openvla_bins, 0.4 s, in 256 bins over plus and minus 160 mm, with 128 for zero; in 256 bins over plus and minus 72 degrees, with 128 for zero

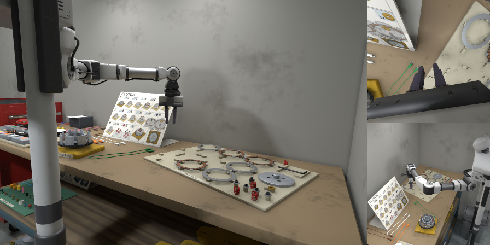R -63 -5 1110, -5 99 14, 99 6 -9, 23. Base. Camera 299, 4 -99 -14

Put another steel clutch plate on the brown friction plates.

201 136 148 128 138 130 53 128 128 128
